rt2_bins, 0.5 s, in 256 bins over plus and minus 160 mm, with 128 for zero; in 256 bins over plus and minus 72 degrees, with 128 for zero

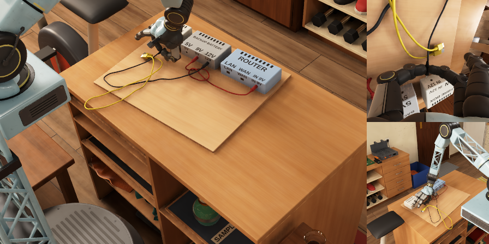R 668 121 46, -1 45 -89, -1 89 45, 3, tips 0 -16 158, 30 95 176, 0 11 161, -30 95 176. Camera -302 -1198 1380, 42 54 -72, 73 -68 -8

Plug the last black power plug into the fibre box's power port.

0 138 141 120 130 127 137 255 128 128 128 128 128 128 128 128 128 128 128 128
